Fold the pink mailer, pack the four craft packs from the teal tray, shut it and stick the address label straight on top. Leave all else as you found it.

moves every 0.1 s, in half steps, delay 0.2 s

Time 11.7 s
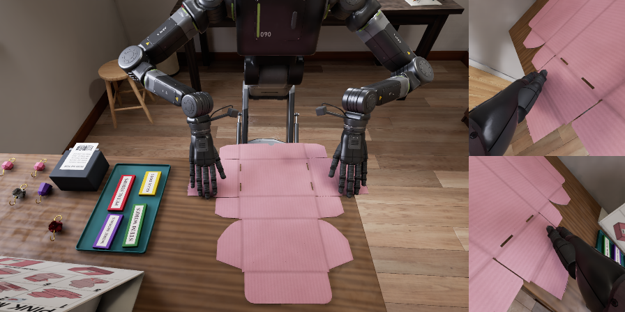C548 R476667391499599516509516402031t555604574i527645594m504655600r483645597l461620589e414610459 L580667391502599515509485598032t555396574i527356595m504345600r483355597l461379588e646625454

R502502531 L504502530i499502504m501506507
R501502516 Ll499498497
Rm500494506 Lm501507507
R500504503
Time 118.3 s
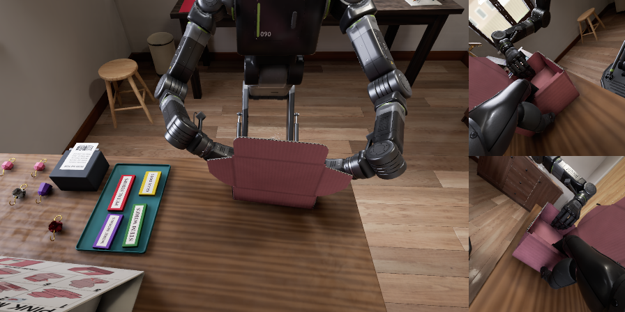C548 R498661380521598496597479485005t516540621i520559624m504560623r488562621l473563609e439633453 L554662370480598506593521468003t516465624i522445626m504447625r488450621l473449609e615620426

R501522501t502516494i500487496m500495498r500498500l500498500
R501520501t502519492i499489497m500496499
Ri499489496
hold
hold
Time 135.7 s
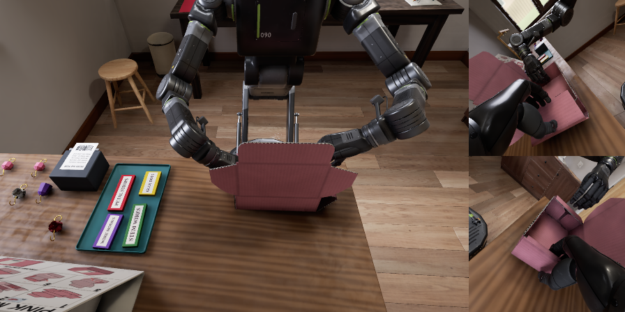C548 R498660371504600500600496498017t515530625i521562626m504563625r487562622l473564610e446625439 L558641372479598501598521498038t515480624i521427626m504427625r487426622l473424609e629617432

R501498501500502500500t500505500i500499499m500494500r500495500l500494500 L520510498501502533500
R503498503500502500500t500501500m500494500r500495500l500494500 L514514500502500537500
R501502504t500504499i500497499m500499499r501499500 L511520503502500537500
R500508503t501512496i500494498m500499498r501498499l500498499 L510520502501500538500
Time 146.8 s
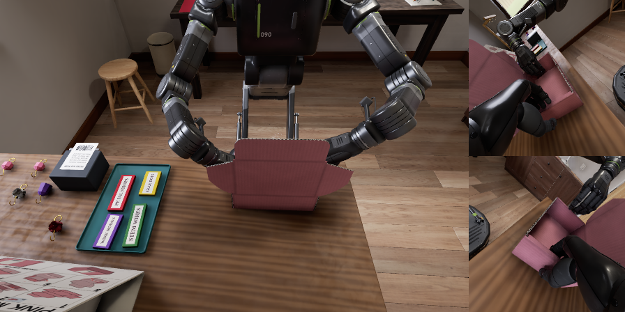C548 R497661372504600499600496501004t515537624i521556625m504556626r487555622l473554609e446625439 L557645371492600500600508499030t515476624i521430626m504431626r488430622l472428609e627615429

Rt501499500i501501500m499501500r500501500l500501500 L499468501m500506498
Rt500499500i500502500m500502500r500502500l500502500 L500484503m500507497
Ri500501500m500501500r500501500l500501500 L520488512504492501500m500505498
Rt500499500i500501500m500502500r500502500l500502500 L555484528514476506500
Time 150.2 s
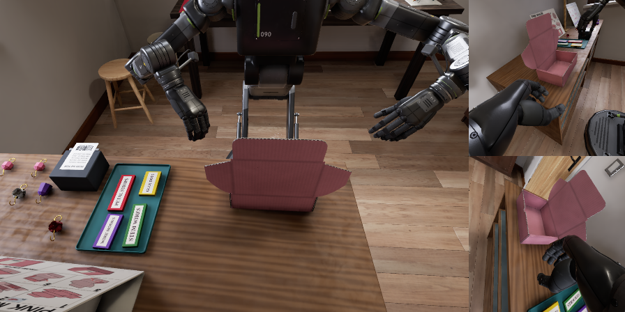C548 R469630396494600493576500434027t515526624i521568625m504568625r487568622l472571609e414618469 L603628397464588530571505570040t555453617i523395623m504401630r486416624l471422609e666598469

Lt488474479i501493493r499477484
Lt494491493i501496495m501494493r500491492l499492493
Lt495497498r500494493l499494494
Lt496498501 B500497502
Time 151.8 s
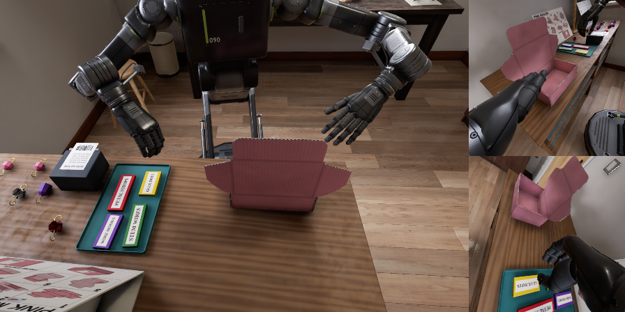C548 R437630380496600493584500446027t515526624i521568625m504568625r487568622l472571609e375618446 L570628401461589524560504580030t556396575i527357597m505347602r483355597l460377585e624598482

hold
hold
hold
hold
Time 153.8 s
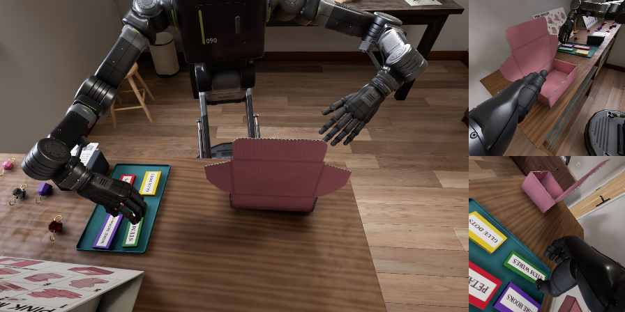C548 R427648339504599484600497502049t515515624i521579625m504579626r487579622l473582610e393612418 L569628401460588524559504581030t556396575i527357597m505347602r483355597l460377585e620598483

hold
R501524501i500499500m500499500l500499500
R504548501
R504560504
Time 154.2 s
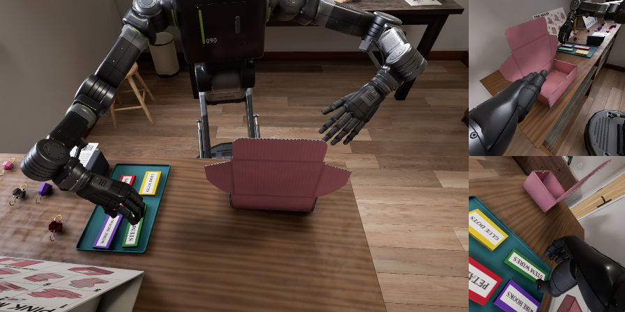C548 R427649338503598483600498504050t515514624i521579625m504579626r487580622l473582610e394612417 L569628402460588524559505581030t556396575i527357597m505347602r483355597l460377585e620598483

R500554503t500501500r500499500
R500542503
R500526503
R500510503
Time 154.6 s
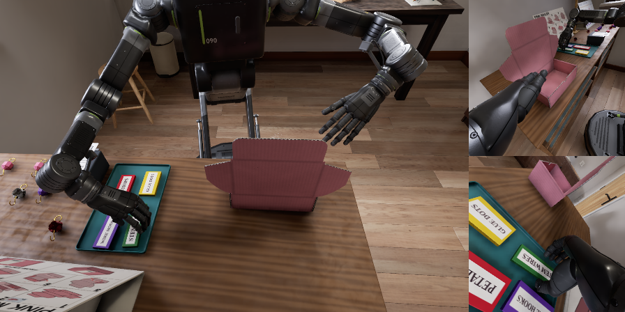C548 R427661339503598483600498504049t515515624i521578625m504578626r487579622l473581609e396616418 L569628401460588524559505581030t556396575i527357597m505347602r483355597l460377585e620598483

R499502501
hold
Rt501506500i500495500m500494499r500494500l500496500
Rt501511500i500489500m500488500r500488500l500490500
Rt501512500i500488500m500489500r500489500l500490500
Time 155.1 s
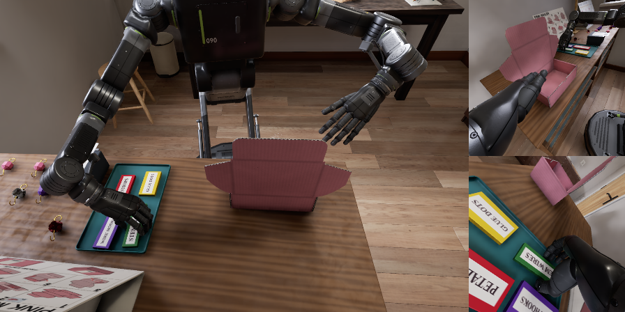C548 R428663339503598483600498504049t514515624i521578625m504578626r487579622l473581609e397617418 L569628402460588524559505581030t556396575i527357597m505347602r483355597l460377585e620598483

Rt501510500i500495500m500495500r500494500l500495500
Rt501504499i500499499m500499499r500497500l500496500
Rt501513497i500495498m500497498
Rt502520495i500490498m500494498
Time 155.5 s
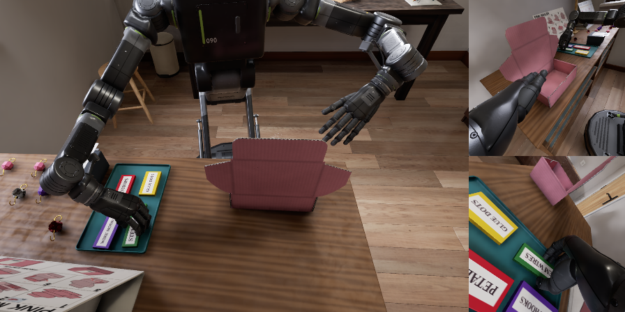C548 R428663339503598483600498504036t515519625i521571626m504570626r487567622l473571610e397617418 L569628402460588524559505581030t556396575i527357597m505347602r483355597l460377585e620598483

Rt502522495i500489498r501497499
Rt502522495i500488498m500492498r501496499l500498500
hold
hold
hold
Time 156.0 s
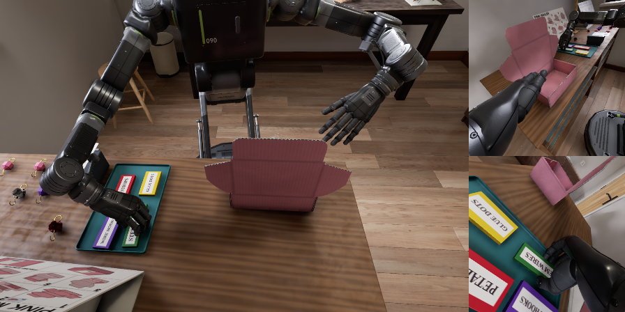C548 R428663339503598482600498504035t515521624i521570625m504571625r488566622l473568610e397617418 L569628402460588524559505581030t556396575i527357597m505347602r483355597l460377585e620598483

R504458513500506500500
R511420528500512500500
R523420550500522500500
R535448571500530500500i499486496r500499500
R545466587501536499500
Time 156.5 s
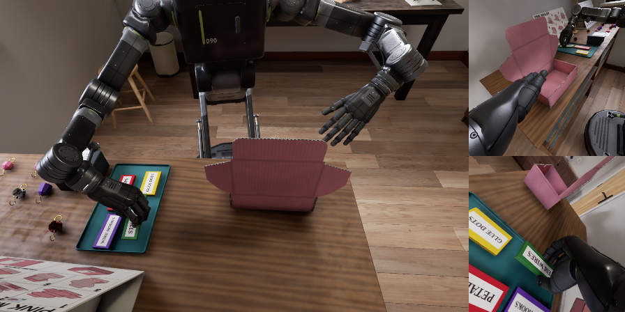C548 R429655341502598482600498500033t515522624i522571626m504569625r488563621l473567610e393617421 L569628401460588524559504581030t556396575i527357597m505347602r483355597l460377585e620598483

R552468597501540499500
R562468599501544499500
R572466592500548497500
R588470568500552497500
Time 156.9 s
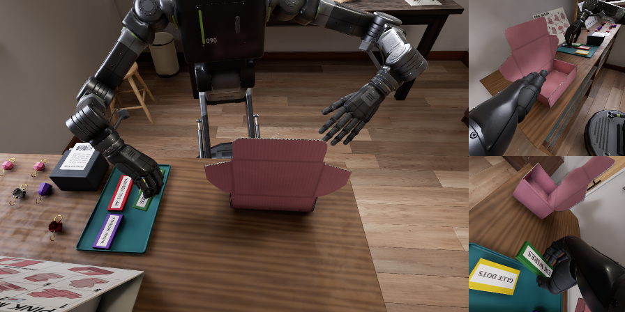C548 R439646361496598483596498471033t515522624i521571626m504569625r488562621l473567610e382623434 L569628402460588524559505581030t556396575i527357597m505347602r483355597l460377585e620598483

R607478536501552499500
R619482511501552499500
R622484502501554499500
R622484502500558500500
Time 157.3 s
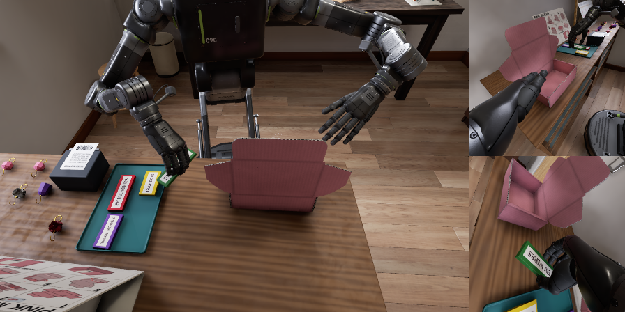C548 R458641372491598485579497438033t515522624i521571626m504569625r488562621l473567610e385629437 L569628402460589524559505581030t556396575i527357597m505347602r483355597l460377585e620598483

R619488502500562500500
R619490502500564500500e651494452
R617494501500566500500e638466448
R615498495499558501500e628450454
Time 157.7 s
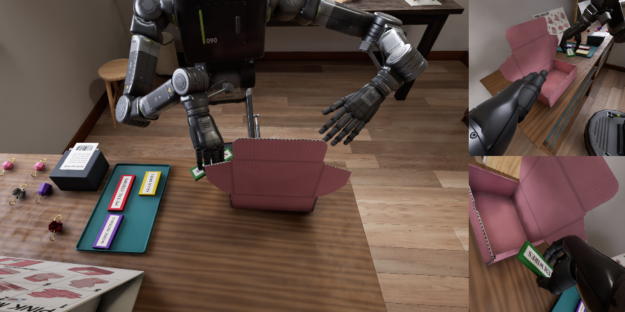C548 R484638373486599490545498411033t515522624i521571626m504569625r488562621l473567610e413633424 L569628402460588524559504581030t556396575i527357597m505347602r483355597l460377585e620598483

R616502488499546501500e627446467
R618502484500538500500e618432473
R615504481499532499500e611412474
R588502485499524499500e584424483
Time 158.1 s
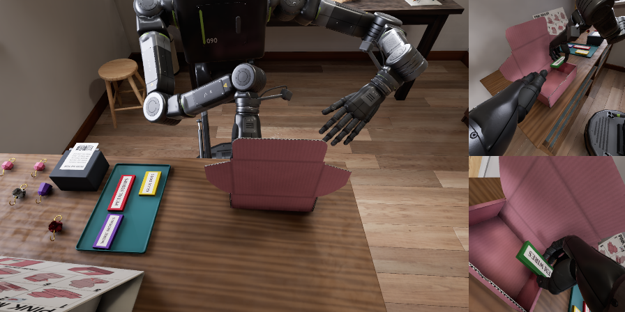C548 R509639371482598497508498400033t515522624i521571626m504569625r488562621l473567610e442625416 L569628402460588524559504581030t556396575i527357597m505347602r483355597l460377585e620598483

R541500494e543460495
hold
R496496501500500497500
hold
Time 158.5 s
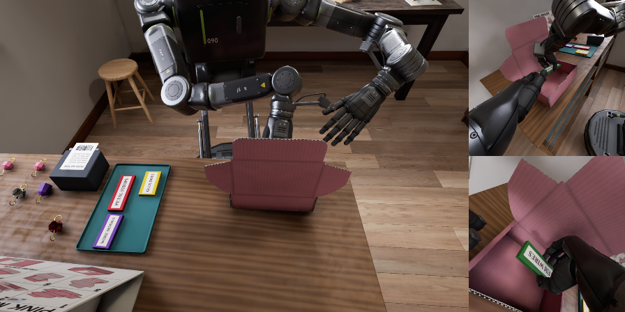C548 R524639369482598499493497400033t515522624i521571626m504569625r488562621l473567610e459611412 L570628402460588524559505581030t556396575i527357597m505347602r483355597l460377585e620598483

R499506501
R500542500e492502497
R500580500e485498493
R497598497e487496493
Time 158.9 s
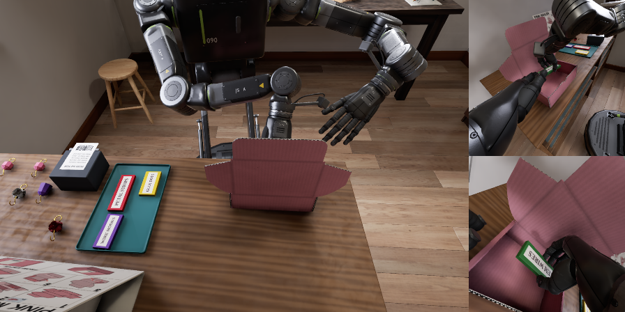C548 R524641369483598499493498400033t515522624i521571626m504569625r488562621l473567610e459611412 L569628402460588524559505581030t556396575i527357597m505347602r483355597l460377585e620598483

R496594499e494496497
R497568500e499496499
R499536501t501516496i499489497m501496499r500501500e503496500
Rt500503499i500501500m500498499e503498500
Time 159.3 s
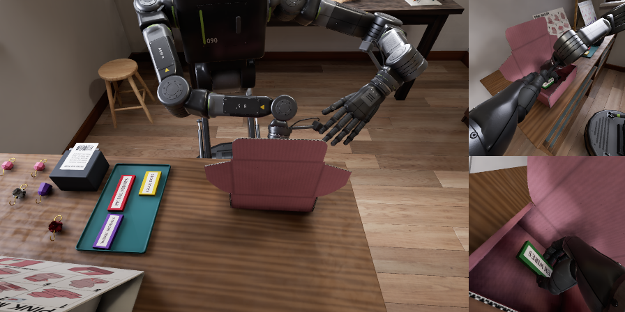C548 R524661368482598499493497400033t515522624i521571626m504569625r488562621l473567610e456611411 L569628401460588524559505581030t556396575i527357597m505347602r483355597l460377585e620598483

R497512503t500498500i501505501m500500499l500501500
Rt500497500i501505501m500501499r500501500l500502500
Rt500497501i501506502m500502500r500502500l500503500
Rt500497500i501508501m500503500r500503500l500503500
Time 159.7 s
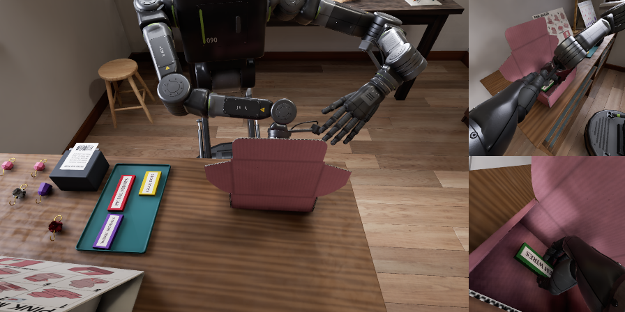C548 R524662368483598497493496400032t515522624i520568624m504570625r488563621l473567610e456609411 L569628402460589524559505581030t556396575i527357597m505347602r483355597l460377585e620598483

Rt500495500i501512502m500507500r500507500l500507500
Ri501514502m500507500r500514500l500512500
Ri501511501r500511500
Ri500503500r500508500
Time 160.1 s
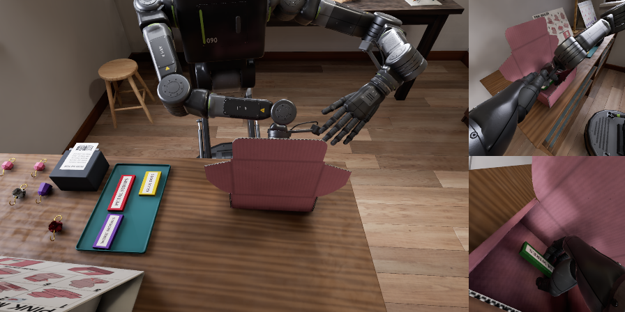C548 R524663368483598498493497400044t514517624i521576625m504575625r488569621l473574610e456610411 L569628402460588524559505581030t556396575i527357597m505347602r483355597l460377585e620598483

Rt501499501i500502500
Rt502498501
Ri500499500
Ri500498500
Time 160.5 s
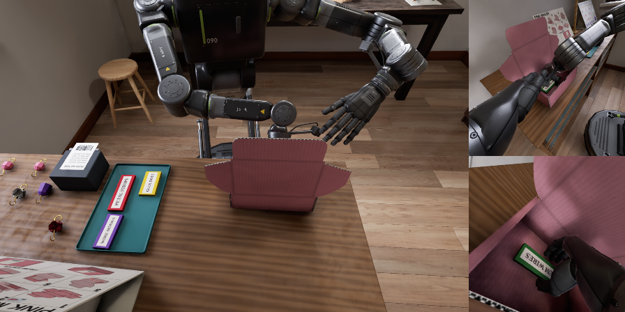C548 R524663368483598499493497400048t514516624i521581626m504578625r488579621l473581610e456610411 L569628402460588524559505581030t556396575i527357597m505347602r483355597l460377585e620598483

hold
Ri500498500
R499466504t502498500e499478490
R500404506e495430472
R486358508497494500500t500499500e477398459
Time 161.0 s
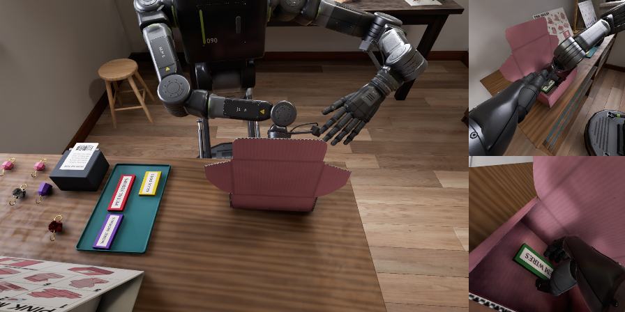C548 R524663368483598499493498400048t515516625i521579626m504578625r488579621l473581610e456610411 L569628402460588524559505581030t556396575i527357597m505347602r483355597l460377585e620598483

R463354516500484500500t499501500e447390457
R429390524501470501500e403418463
R392438532501456501500e356456475
R368478536501444501500
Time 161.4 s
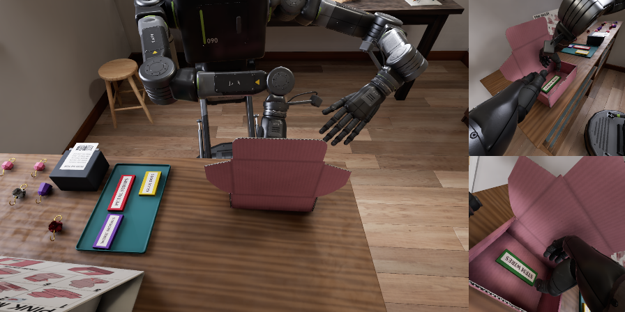C548 R520637370483598497501497400049t515515625i521578626m504578625r488579621l473581610e450593403 L570628402460588524559505581030t556396575i527357597m505347602r483355597l460377585e620598483

R354492533501434499500
R348498524501426499500
R354504513501422501500
R363508502501422501500
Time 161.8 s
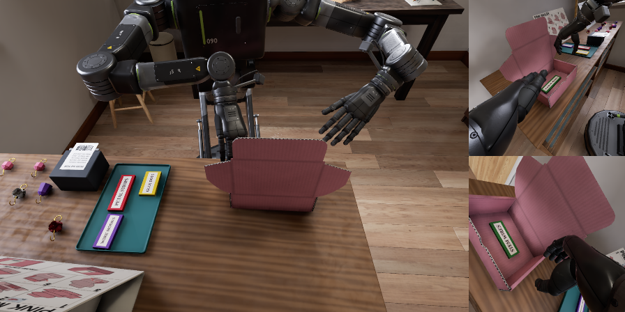C548 R492633376486598490542497409048t515515625i521578626m504578625r488579621l473581610e414587402 L569628401460588524559505581030t556396575i527357597m505347602r483355597l460377585e620598483

R376512495501432499500
R381514489503440497500
R383516485506450497500t500499500i500501500m500501501r500501500l500501500
R373522478507458496500
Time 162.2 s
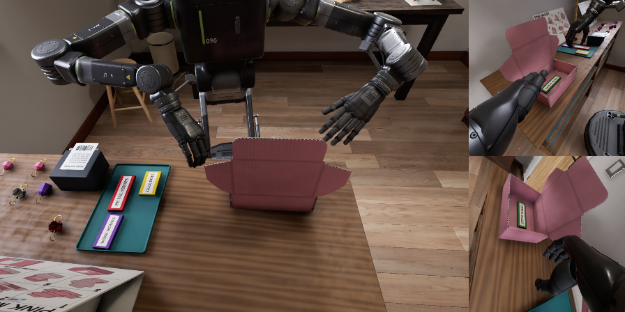C548 R465635376492599485582498443048t515515625i521578626m504578625r488579621l473581610e377586420 L569628402460588524559505581030t556396575i527357597m505347602r483355597l460377585e620598483

R365530472510462496500t500497500i500503500m500503500r500503500l500502500
R359534472513462496500
R355536470513462496500t500497500i500503500l500502500
R352538470513460496500i500502500m500502500r500502500l500502500e503512500
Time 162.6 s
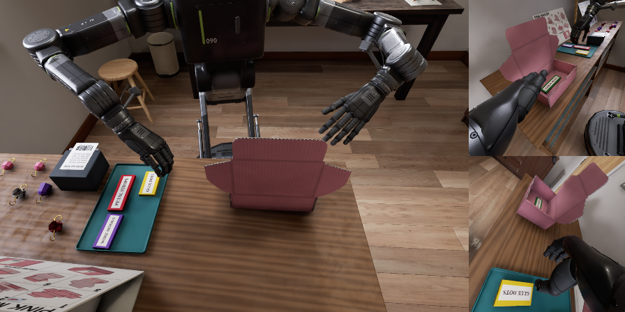C548 R439641371498599490595499470052t515513625i521580626m504581626r488581621l473583610e363585435 L569628402460588524559505581030t556396575i527357597m505347602r483355597l460377585e620598483

R366534473513462496500t500498500e516512479
R418520484509476497500
hold
R499498501
